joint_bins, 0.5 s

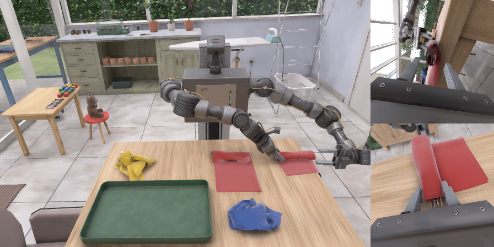R joints 102 -14 -106 86 -27 4 105, 429 288 20, -3 71 -71, 100 4 -1, 43. L joints 23 68 -47 65 61 103 -148, 419 478 7, 5 -100 4, 1 -4 -100, 57. Torso joints 494. Base. Camera 1459 -66 756, -88 -7 -48, -6 100 -4

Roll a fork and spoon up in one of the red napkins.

128 125 128 124 128 129 128 95 161 133 59 141 178 96 148 118 127 128 128 128
